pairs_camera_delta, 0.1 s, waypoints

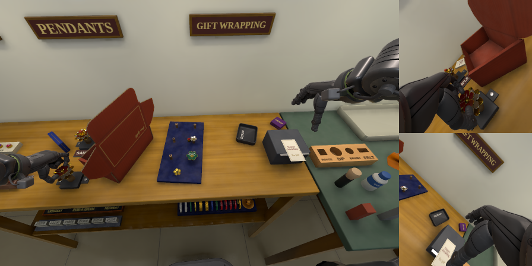R 275 -50 450, 0 66 75, -9 -75 65, 81, tips 13 -10 103, 18 89 104, 3 90 105, -11 90 102, -24 88 86. L -440 124 553, 1 66 75, -16 75 -65, 17, tips 14 -19 90, 14 -60 91, 5 -37 58, -9 -34 51, -18 -34 46. Base. Camera 564, 0 -66 -76

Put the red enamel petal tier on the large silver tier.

R: position x=+0 y=+0 z=+0 | L: position x=+0 y=+0 z=+1 grip=-3 thumb thumb_x=+0 thumb_y=-3 thumb_z=+0 index index_x=+0 index_y=+2 index_z=-1 middle middle_x=+0 middle_y=+0 middle_z=+0 ring ring_x=+0 ring_y=+0 ring_z=+0 little little_x=+0 little_y=+0 little_z=+0 | base forward=+0 left=-1 turn_left=+0.0
